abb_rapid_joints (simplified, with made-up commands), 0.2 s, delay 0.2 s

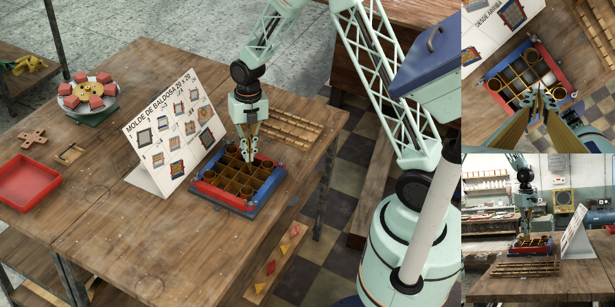R joints 4 31 124 7 30 33, 619 -22 128, -7 7 -99, -70 -72 0, 2. Torso joints 166. Base. Camera -54 1171 1403, 39 -62 -68, -85 -53 0
MoveAbsJ [4.3,30.8,123.6,7.5,30.4,33.3], v10, fine, tool0;
g_MoveTo 1.7;
Set_torso [165.6];
Set_base [0.0,0.0,0.0];

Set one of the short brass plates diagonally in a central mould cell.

MoveAbsJ [4.3,31.2,123.7,7.6,29.9,33.2], v30, fine, tool0;
g_MoveTo 0.2;
Set_base [0.0,-0.1,0.0];
